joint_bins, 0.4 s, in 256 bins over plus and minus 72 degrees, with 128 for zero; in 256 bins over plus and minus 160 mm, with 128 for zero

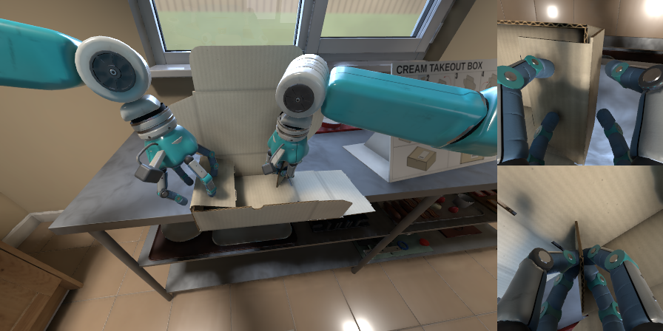R joints 44 27 -54 95 37 -93 57, 464 -135 53, 24 -5 -97, 97 9 23, 1, tips 0 -7 122, 7 0 122, 0 7 122, -8 0 123. L joints 67 36 -81 96 82 -61 27, 409 60 80, -6 -29 -96, -71 68 -16, 68, tips 0 40 123, 40 0 123, 0 -42 123, -35 0 122. Torso joints 499. Base. Head -7 39. Camera 160 -11 324, 77 -10 -63, -13 -99 0

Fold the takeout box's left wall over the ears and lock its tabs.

128 128 129 129 129 127 128 0 128 128 128 128 128 128 128 128 128 128 128 128 127 128 129 125 123 133 126 126 128 133 129 135 128 129 128 121 130 115 128 132 128 128 128 128 128 128
